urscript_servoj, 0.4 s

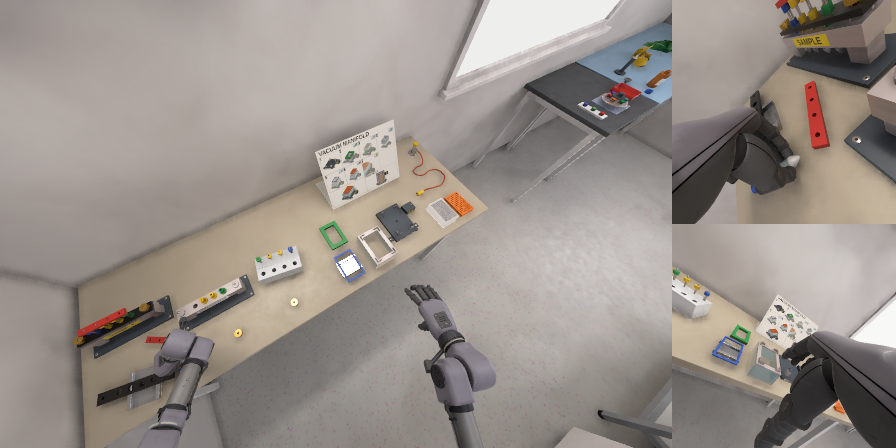R joints -38 9 127 22 -33 -18, 325 -255 208, 33 9 -94, 91 25 34, 96, tips 15 -12 123, 26 105 124, 5 106 125, -16 106 122, -40 102 103. L joints -16 23 69 -9 -72 118, 185 565 18, -7 -3 -100, 38 -92 0, 10, tips 15 -35 124, 22 -60 126, 5 -60 125, -11 -40 62, -27 -38 56. Torso joints 723. Base. Head 0 62. Camera 224 0 968, 47 0 -88, 0 -100 0
servoj([-0.6560, 0.1596, 2.2127, 0.3851, -0.5772, -0.3116]) # right
rq_move(0) # right
set_thumb([0.015, -0.012, 0.123]) # right
set_index([0.026, 0.105, 0.124]) # right
set_middle([0.005, 0.106, 0.125]) # right
set_ring([-0.016, 0.106, 0.122]) # right
set_little([-0.040, 0.102, 0.103]) # right
servoj([-0.2797, 0.4088, 1.1966, -0.1626, -1.2562, 2.0637]) # left
rq_move(227) # left
set_thumb([0.015, -0.035, 0.124]) # left
set_index([0.022, -0.060, 0.126]) # left
set_middle([0.005, -0.060, 0.125]) # left
set_ring([-0.011, -0.040, 0.062]) # left
set_little([-0.027, -0.038, 0.056]) # left
set_torso([0.723])
set_base([0.000, 0.000, 0.0000])
set_head([-0.0014, 1.0806])

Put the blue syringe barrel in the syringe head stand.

servoj([-0.3369, 0.4457, 1.3328, -0.1201, -1.3404, 2.0633]) # left
rq_move(255) # left
set_thumb([0.017, -0.048, 0.119]) # left
set_index([0.021, -0.052, 0.123]) # left
set_middle([0.005, -0.054, 0.123]) # left
set_ring([-0.011, -0.041, 0.057]) # left
set_little([-0.027, -0.039, 0.053]) # left
set_base([0.000, 0.000, 0.0002])
